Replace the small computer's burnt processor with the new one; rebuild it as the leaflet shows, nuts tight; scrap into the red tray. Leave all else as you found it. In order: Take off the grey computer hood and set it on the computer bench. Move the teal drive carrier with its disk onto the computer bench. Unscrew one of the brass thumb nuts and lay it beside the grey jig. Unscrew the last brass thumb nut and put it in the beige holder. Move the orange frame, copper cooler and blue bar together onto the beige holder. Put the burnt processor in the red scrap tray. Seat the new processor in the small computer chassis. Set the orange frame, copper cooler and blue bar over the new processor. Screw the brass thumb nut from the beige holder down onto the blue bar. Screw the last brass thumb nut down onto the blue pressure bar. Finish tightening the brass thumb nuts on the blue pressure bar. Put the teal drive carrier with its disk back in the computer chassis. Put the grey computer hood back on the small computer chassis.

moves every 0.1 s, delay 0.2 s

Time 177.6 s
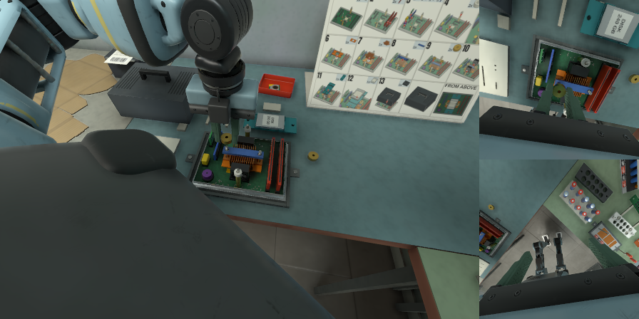C554 R575524243500600501573501431110e610506184 L493580319500600500599500485024e419529342 E543554

L501500500
L501502500e500498500
L500505500e499499500
L500506500
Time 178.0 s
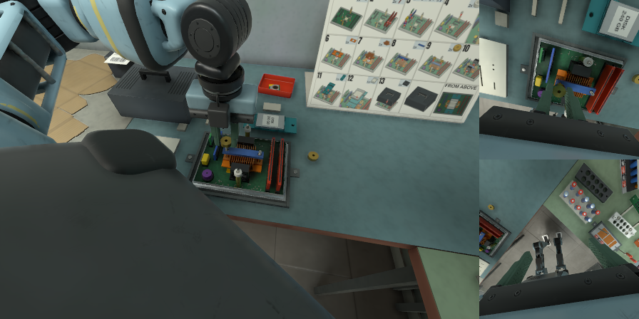C554 R575524243500600501573501431110e610506184 L493581319500600500599500485024e419530342 E543554

L500506500
L500506500
L500505500500504500500
L500503500500522500500
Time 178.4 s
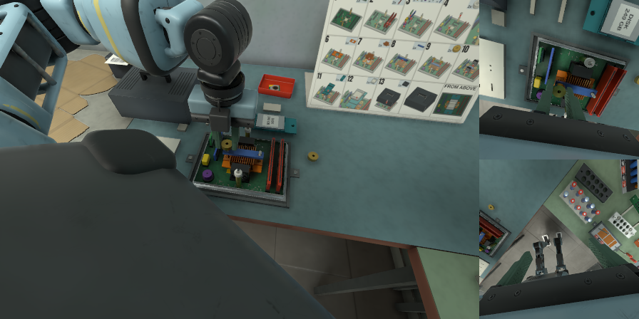C554 R576524243500600501573501431110e610506184 L493584319500600500599500485024e419531342 E543554

L501501500500542500500
L501501500500552500500e500499500
L501501500500550500500
L501501500500531500500
